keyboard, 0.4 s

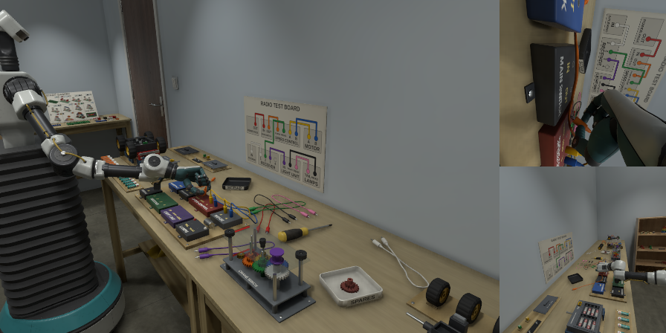R -175 477 1173, 69 53 -50, 62 -7 78, 0, tips 21 36 106, 19 56 108, 7 45 62, -10 43 56, -22 42 50. Base. Camera 533, -1 31 95, 100 3 0

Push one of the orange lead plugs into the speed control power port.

> a3 s5
